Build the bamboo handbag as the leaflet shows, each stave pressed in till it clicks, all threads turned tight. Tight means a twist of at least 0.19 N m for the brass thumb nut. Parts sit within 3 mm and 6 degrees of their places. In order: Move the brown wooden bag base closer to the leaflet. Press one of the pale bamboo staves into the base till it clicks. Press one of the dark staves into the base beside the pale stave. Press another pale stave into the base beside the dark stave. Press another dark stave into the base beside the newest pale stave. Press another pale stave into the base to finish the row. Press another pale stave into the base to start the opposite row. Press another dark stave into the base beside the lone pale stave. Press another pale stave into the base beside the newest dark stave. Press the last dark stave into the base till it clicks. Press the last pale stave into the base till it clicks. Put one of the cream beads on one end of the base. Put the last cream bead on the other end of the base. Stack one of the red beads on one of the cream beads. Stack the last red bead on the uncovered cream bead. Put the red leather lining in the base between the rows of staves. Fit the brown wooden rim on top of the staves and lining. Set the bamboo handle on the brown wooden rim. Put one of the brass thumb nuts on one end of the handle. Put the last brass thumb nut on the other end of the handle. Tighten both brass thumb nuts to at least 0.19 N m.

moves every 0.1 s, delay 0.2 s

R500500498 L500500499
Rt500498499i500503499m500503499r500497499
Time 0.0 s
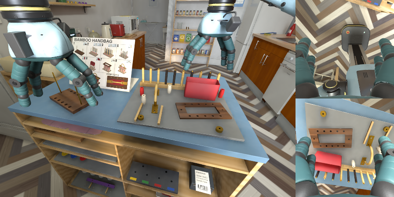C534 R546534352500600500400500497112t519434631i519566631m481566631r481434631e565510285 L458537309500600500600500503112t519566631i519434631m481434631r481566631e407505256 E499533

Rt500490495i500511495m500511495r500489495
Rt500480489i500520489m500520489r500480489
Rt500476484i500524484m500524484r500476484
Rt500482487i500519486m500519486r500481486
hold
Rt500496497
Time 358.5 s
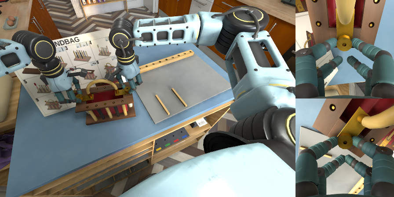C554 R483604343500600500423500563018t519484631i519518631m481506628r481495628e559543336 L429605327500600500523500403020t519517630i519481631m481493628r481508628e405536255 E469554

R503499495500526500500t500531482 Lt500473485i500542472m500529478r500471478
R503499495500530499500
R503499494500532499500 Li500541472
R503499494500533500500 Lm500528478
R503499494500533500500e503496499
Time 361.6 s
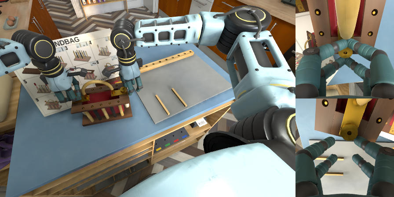C554 R484604342500600499450501586031t518476631i519524631m481522631r481478631e560543335 L429604327500600501523500403000t519508628i519497625m481496627r481505628e405536255 E469554

R499499498 Li500489504m500492503
Ri500498500 Li500496501
hold
R500499498
Ri500497499 Li500501500
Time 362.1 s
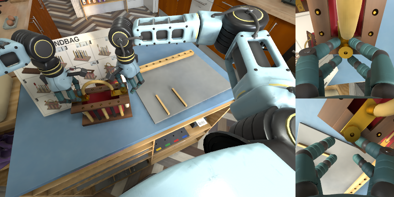C554 R483604343500600500418500558032t518476631i519525631m481523631r481477631e559543335 L429604327500600500523500403013t519514631i519485631m481487631r481513631e405536255 E469554

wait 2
Ri500497500
R499499498 Lt500499500i500502500m500501500r500498500
R496499500 Lt500491496i500515494m500514494r500486494
R493499501 L501500497t500497499i500504499m500503499r500497499
R491500499i500497499 Lt500489495i500517491m500517492r500483492
R491500496i500499499 Lt500502502i500497502m500497502r500503502
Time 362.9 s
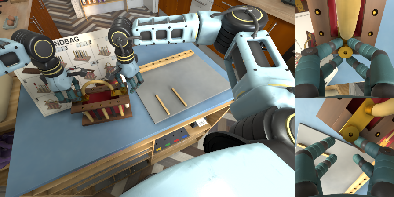C554 R482604344500600500419500558031t518476631i519523631m481523631r481477631e558543335 L429604327500600500523500403006t519511630i519489630m481489630r481510630e405536255 E469554

R493500494i500501500 L500500498t500495498i500511495m500511495r500489495
R495499493i500502500 Lt500504502i500495502m500496502r500504502
Lt500497499i500504498m500505498r500495498
Lt500500501i500500501m500501500r500499500
Lt500495498i500508497m500509496r500491496
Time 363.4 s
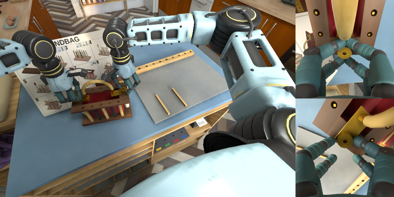C554 R479604342500600500419500558030t518476631i519522631m481523631r481477631e555543336 L429604327500600500523500403000t519509630i519494629m481493629r481507629e405536255 E469554

Lt500488494i500519490m500519490r500481490
Lt500502501i500496502m500497502r500504502
Rt500509500i500492500m500492500r500508500
R500499499500502500500t500512500i500489500m500489500r500512500 Li500495502
R501499500501504500500t500511500i500489500m500489500r500511500 Lr500502501
Rt500503498i500493497m500495498r500505498
Rt500515491i500476487m500481489r500519489
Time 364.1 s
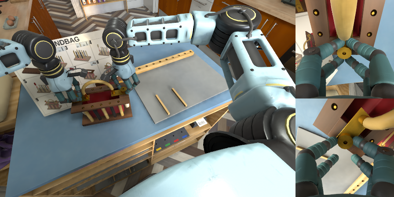C554 R479604342500600500419500558023t518481631i519520631m481520631r481480631e555543336 L429604327500600500523500403001t519509631i519492631m481491631r481508631e405536255 E469554

R500500500500501500500t500525485i500462475m500469478r500531478
Rt500528484i500459472m500470477r500530477
Rt501530483i500458471m500472479r500528479
R501499498500504500500t501529484m500472480
R502499497500512500500
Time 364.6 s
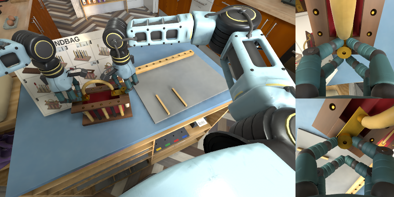C554 R479604343500600500421500561017t518484630i519517630m481505626r481495626e555543336 L429604327500600500523500403003t519510631i519491631m481491631r481510631e405536255 E469554

R503499496500521500500t500529484
R503499495500527500500
R503499495500529500500
R503499495500530500500
R503499494500530500500
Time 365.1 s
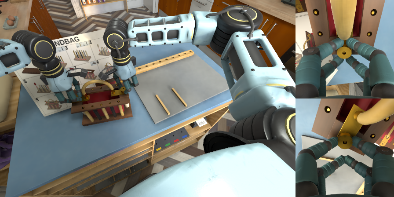C554 R480604342500600500435500576017t518484630i519517630m481505626r481495626e556543336 L429604327500600500523500403003t519510631i519491631m481490631r481510631e405536255 E469554

R502499494500530500500
R502499494500530500500e501495499
R501499494500530500500
R501498494500527500500
R501498496499518500500
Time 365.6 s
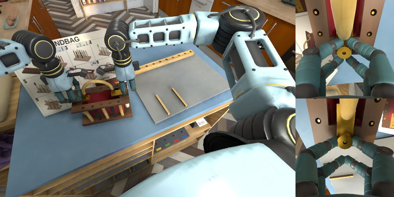C554 R481604340500600500475500597017t518484630i519517630m481505626r481495626e557542336 L429604327500600500523500403003t519510631i519491631m481490631r481510631e405536255 E469554

hold
hold
hold
R501498497501509500500
R501498496501518501500 Lr500501500
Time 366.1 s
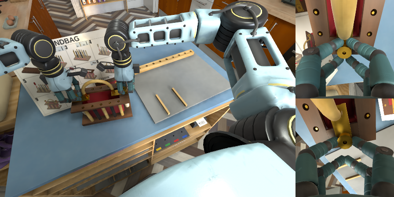C554 R481604339500600500499500600017t518484630i519517630m481505626r481495626e557541335 L429604327500600500523500403003t519510631i519491631m481490631r481509631e405536255 E469554

R500498495501525501500
R500498495500527501500
R500498495500527500500
R499498495500526500500
R500498496500518500500 Lr500499500
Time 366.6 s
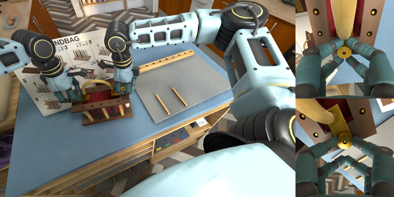C554 R481604338500600501519499598017t518484630i519517630m481505626r481495626e557541335 L429604327500600500523500403003t519510631i519491631m481490631r481510631e405536255 E469554

Lr500499500
hold
hold
R501498499500498501500t500523489i500466480m500478485r500522485
R501498499500496501500t500508497i500487495m500492496r500508496 Lr500501500
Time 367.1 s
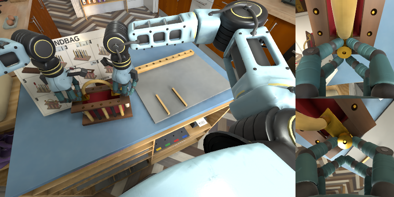C554 R480604336500600500545500589017t518484630i519517630m481505626r481495626e557541335 L430604327500600500523500403003t519510631i519491631m481490631r481509631e405536255 E469554

R501498499500496501500t500499500i500501500m500501500r500499500
R501498500500494500500t500497500i500503500m500503500r500497500
R502498503500477500500t500495500i500505500m500505500r500496500
R502499506500456500500t500495500i500505500m500511502r500490502
R501499508500441500500i500503500m500512503r500488503e498503501
